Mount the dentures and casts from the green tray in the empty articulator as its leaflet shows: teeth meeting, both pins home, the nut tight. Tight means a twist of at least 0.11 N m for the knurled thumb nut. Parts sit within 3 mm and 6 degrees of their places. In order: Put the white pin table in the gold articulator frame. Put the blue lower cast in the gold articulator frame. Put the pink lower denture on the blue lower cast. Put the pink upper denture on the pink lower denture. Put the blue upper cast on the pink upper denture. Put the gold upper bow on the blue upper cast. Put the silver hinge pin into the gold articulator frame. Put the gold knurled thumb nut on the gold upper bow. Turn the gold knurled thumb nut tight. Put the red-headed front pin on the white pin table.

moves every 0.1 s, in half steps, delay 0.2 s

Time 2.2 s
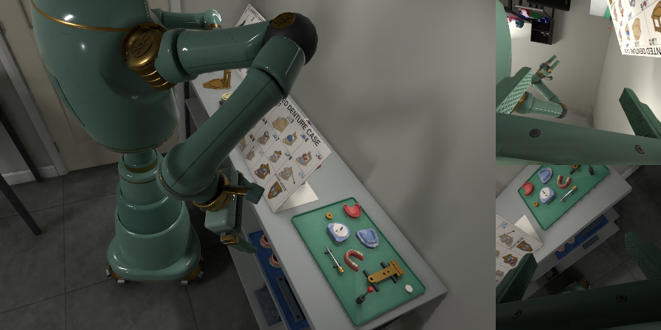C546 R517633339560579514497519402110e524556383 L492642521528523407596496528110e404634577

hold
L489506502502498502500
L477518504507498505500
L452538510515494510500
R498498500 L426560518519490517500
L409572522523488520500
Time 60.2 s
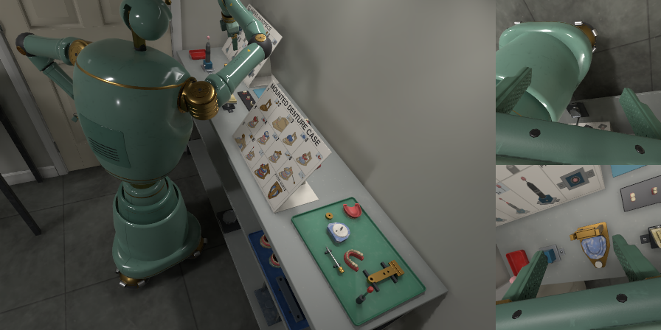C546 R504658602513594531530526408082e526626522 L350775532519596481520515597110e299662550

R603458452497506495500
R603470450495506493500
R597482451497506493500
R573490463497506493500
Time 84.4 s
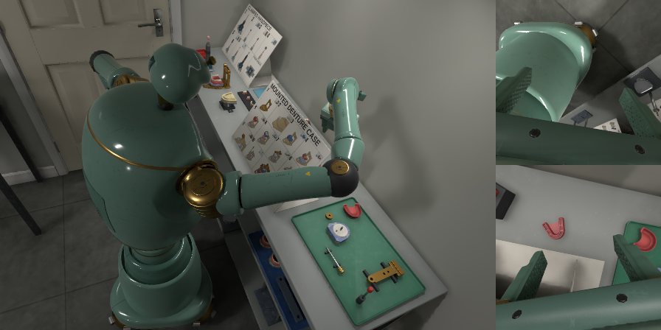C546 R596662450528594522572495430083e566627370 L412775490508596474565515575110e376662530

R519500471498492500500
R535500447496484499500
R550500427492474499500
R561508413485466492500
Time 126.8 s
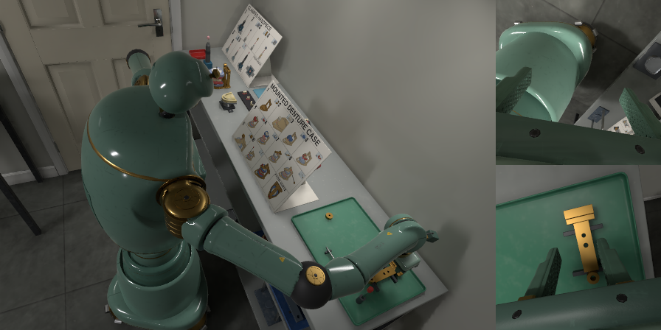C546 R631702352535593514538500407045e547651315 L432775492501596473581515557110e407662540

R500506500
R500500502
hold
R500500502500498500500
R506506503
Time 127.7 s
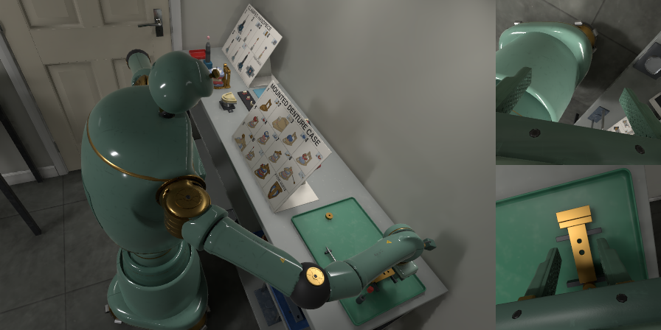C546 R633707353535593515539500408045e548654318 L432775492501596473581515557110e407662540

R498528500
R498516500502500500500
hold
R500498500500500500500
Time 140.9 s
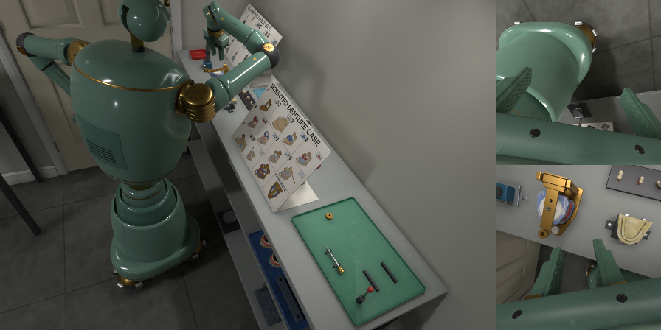C546 R488664573506595531581514444026e536629509 L350775532519596480522515596110e300662550

R553480438493458483500
R538492464494474489500
R521498483497486493500
hold
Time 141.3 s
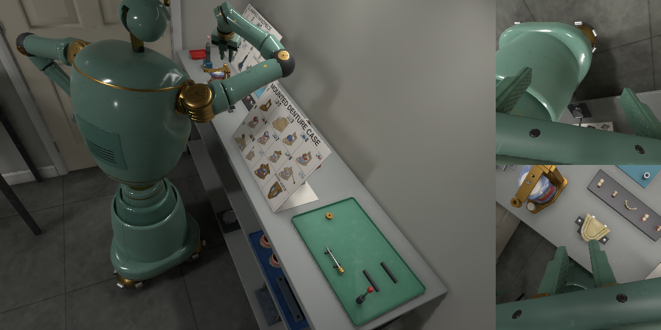C546 R498660559506595530596503471026e544625494 L350775531519596480522515596110e300662550

R502500498498500500500
R500500498
hold
B498497494
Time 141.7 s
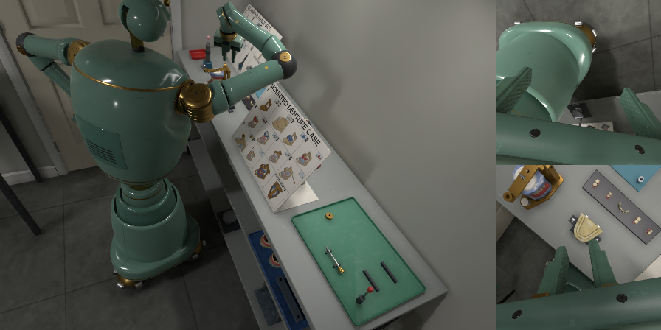C546 R499660559506595530596502473026e544625493 L350775532519596480523515596110e300662550

B494491484
R503498496 B489484473
B484478463
B480472452
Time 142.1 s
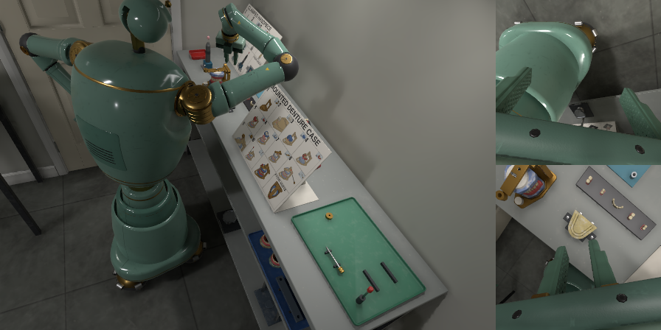C546 R505660551508595529595502469026e547625484 L355775531518596479527515595110e305662551

B476468444
B472464436
B470461431
B469458427
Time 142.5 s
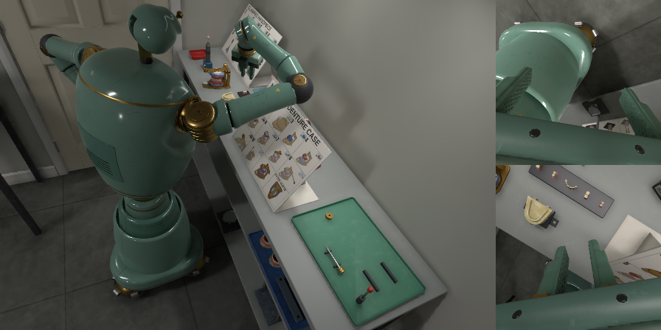C546 R524660520512595528589502454026e555625447 L372775524514596477542515590110e327662552

B467457424
B467457424
B468458426
B469460429
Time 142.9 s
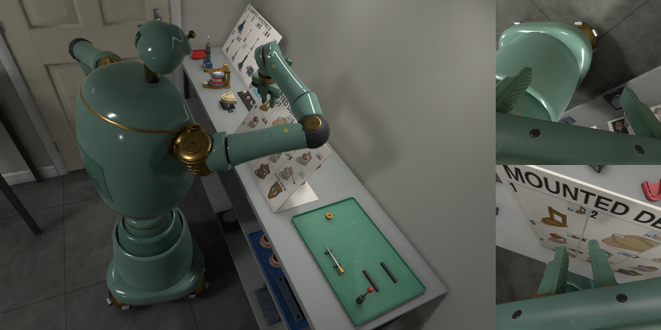C546 R540660480517595525578502438026e556625408 L392775513510596474558515580110e349662550

B471463434
B475466441
B479471450
B483476460
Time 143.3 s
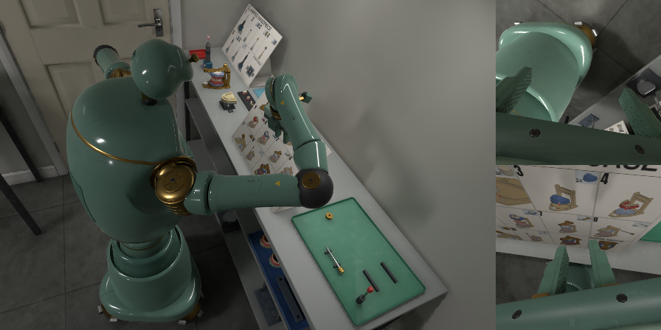C546 R547660430523595521562502422026e546625351 L411775495504596473574515565110e380662540

B488483470
B493489482
hold
hold
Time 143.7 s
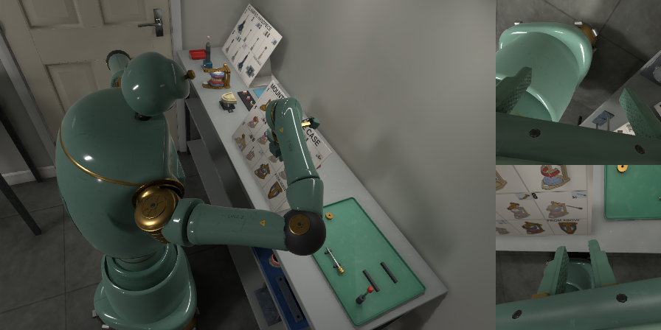C546 R547660409524595518555502416026e538625330 L417775486501596473580515558110e391662534

hold
hold
hold
hold
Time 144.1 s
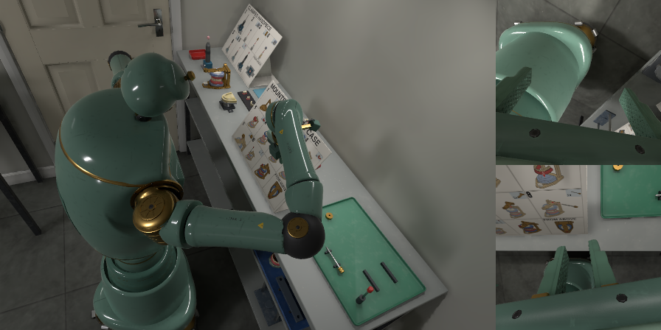C546 R547660409524595518555502416026e538625330 L417775486501596473580515558110e392662534

hold
R510508489500494500500
R522518475498486502500
R542536452496472499500
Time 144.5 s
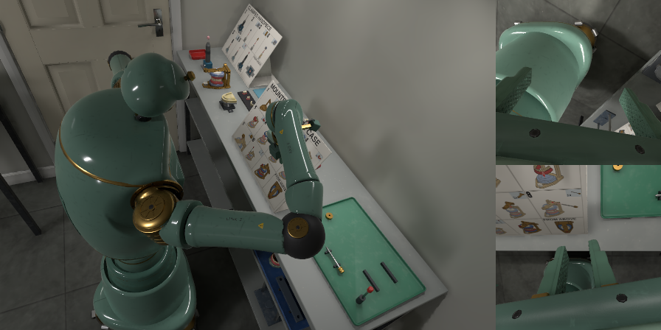C546 R548660408524595518556502417026e538626329 L417775486501596473580515558110e392662534

R561548435490458496500
R571556422482448489500
R578558419473440479500
R578560417469436477500
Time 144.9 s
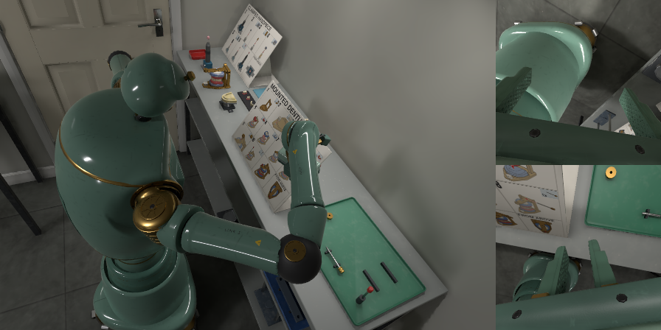C546 R560670395522596518577494436026e536632317 L417775486501596473580515558110e392662534

R578560417471432481500
R573562423486430498500
R568566428503428517500
R559568435521430532500
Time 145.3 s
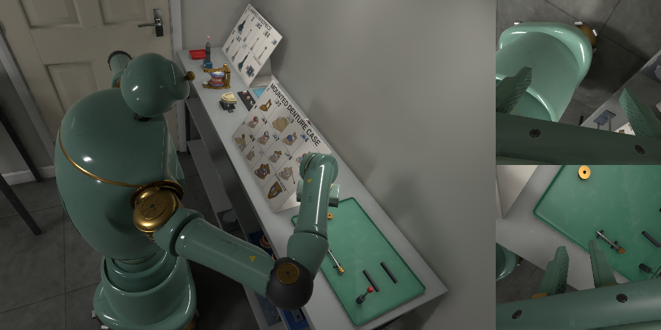C546 R576683378525596513596477483026e531637307 L417775486501596473580515558110e392662534

R552568442534436538500
R545568448537448532500
R537570459531460521500
R522560475519476509500
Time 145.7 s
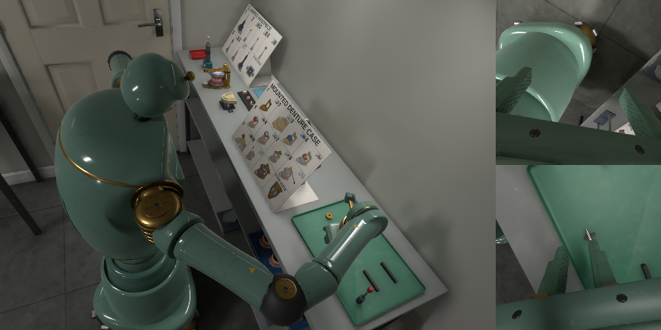C546 R588698365491592538596499526026e532646307 L417775486501596473580515558110e392662534

R510544489
R503522496
hold
hold
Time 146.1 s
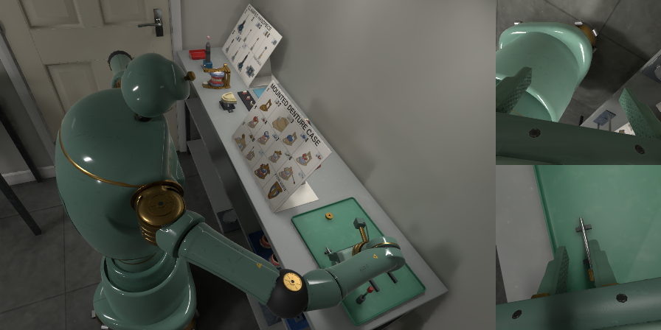C546 R591708362483588544593500536026e535651311 L417775486501596473580515558110e392662534

hold
R508506503498494500500
R514514504498488502500
R512526504
R504532501
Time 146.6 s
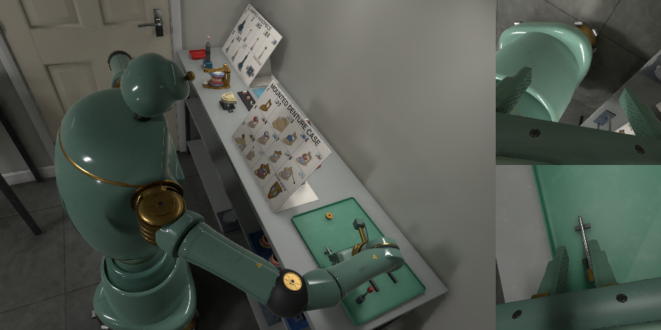C546 R592709362482589543592500539026e537652315 L417775486501596473580515558110e392662534

R498534498
R498528500
R500516502
hold
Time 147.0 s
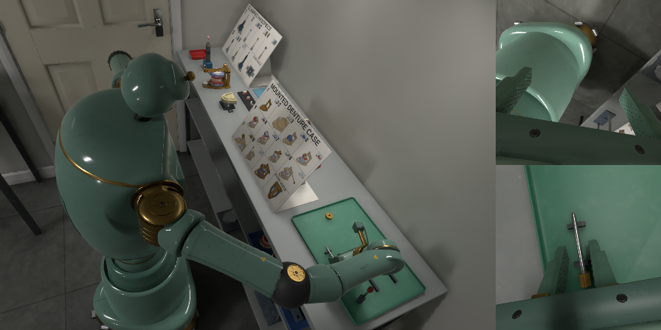C546 R593715362480589542591501541026e537655317 L417775486501596473580515558110e392662534

hold
R498500498500500500474
hold
hold
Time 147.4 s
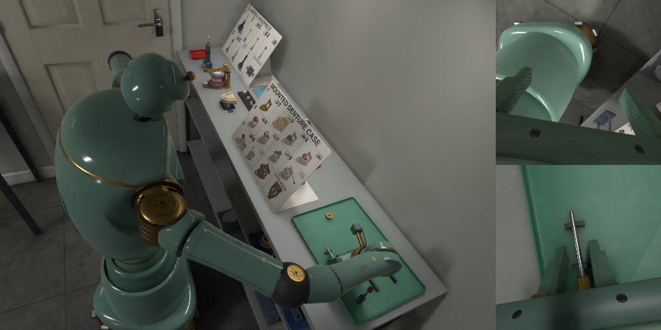C546 R593717363480589542591501541026e537655317 L417775486501596473580515558110e392662534

hold
hold
hold
hold
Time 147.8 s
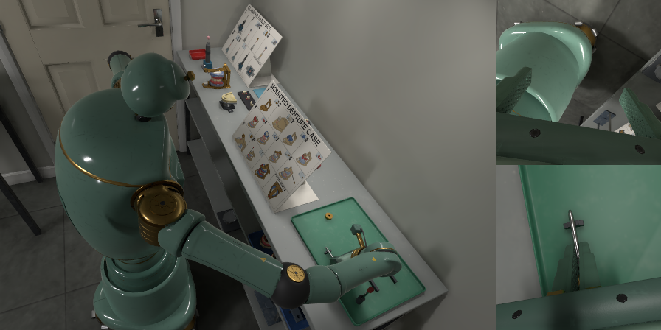C546 R593717363480589542591501541005e537655317 L417775486501596473580515558110e392662534

R500486500
R500470500
R500446502499500496500
R498428502497504493500
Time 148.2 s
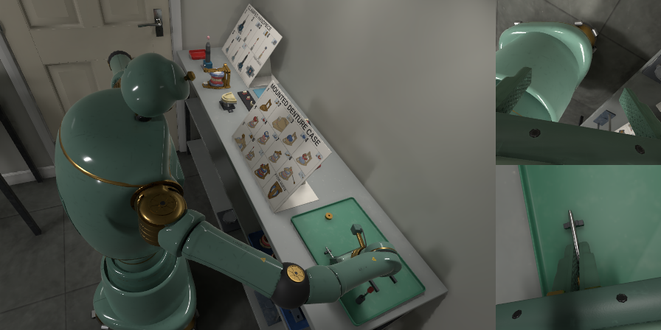C546 R594715363480589542591501541005e537654317 L417775486501596473580515558110e392662534

R493408505488508484500
R488396510480512472500
R479392519474514463500
R470396525470516459500
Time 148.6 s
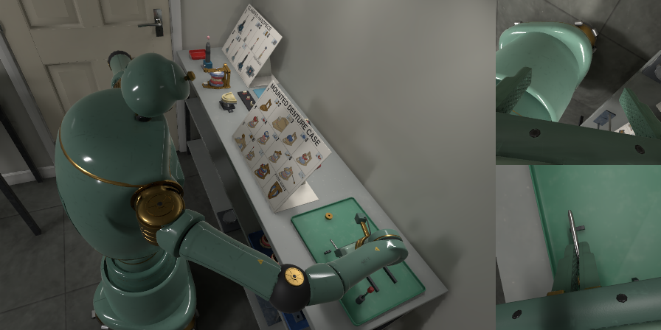C546 R593699363490592537593495537005e533645309 L417775486501596473580515558110e392662534

R458406536470516459500
R449414542474516463500
R437426551484516475500e499448518
R428434559494516487500
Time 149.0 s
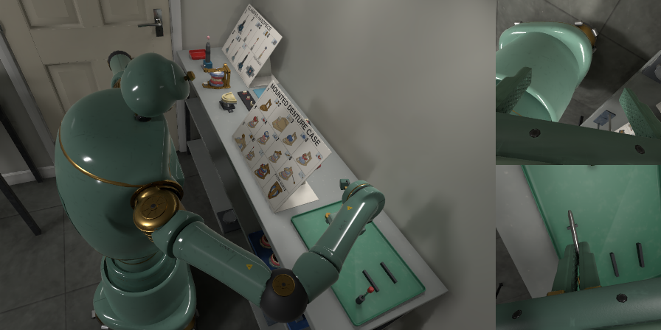C546 R585678370522596516592474529005e530634306 L417775486501596473580515558110e392662534

R422444566502514498500
R423454573507512505500
R432466580511510508500
R444476584511508508500
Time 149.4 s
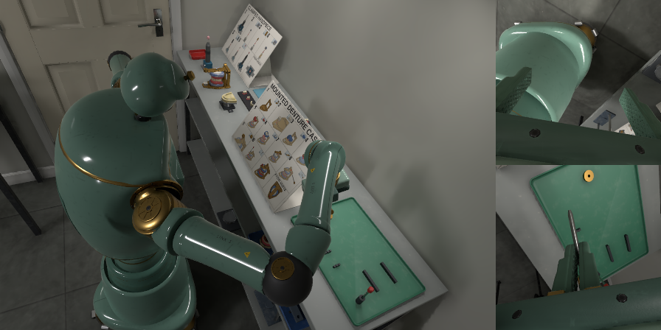C546 R570664383531594510592467519005e531625312 L417775486501596473580515558110e391662533

R463486569509506506500
R480494545507504505500
R493500521
R497500508
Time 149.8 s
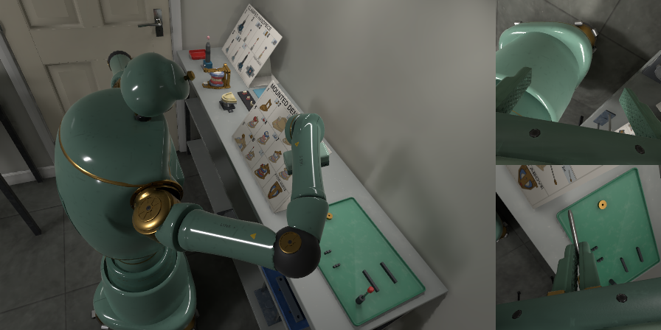C546 R560660398529595514595470512005e535623322 L417775486501596473580515558110e391662533

hold
hold
hold
B501505505
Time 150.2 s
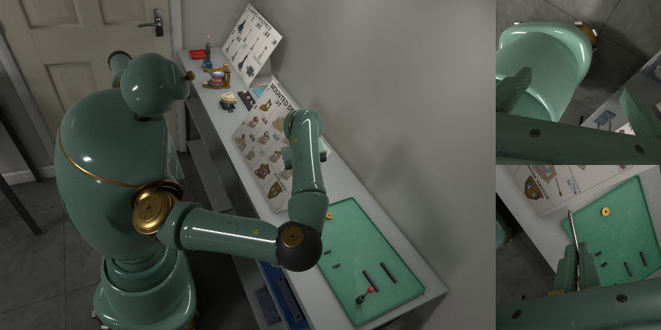C546 R560660400528595515595471511005e535623322 L417775486501596473580515558110e391662533

B504515513
B507527523
B509537532
B510545540
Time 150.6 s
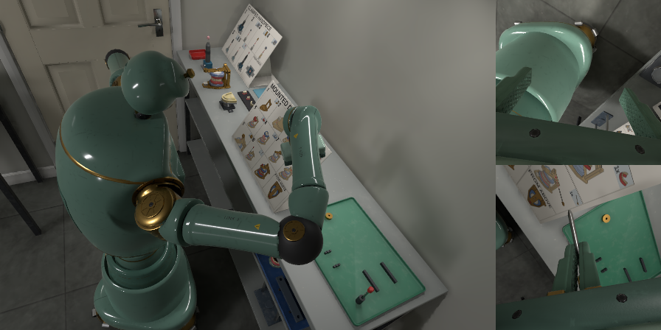C546 R559660410527595517594471515005e537623333 L413775492502596473578515561110e386662538

B511553546
B513559551
B514564555
B514565556
